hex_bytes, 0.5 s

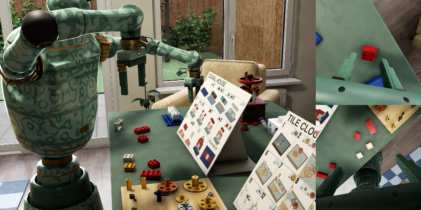R -88 260 1134, 0 100 0, -40 0 -92, 110. L 170 502 1843, -1 100 1, 66 0 75, 49. Base. Camera 560, -1 27 96, 100 4 0

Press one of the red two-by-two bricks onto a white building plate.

8008008008008008000007DA81497C7FA7E87FF8E9800800800
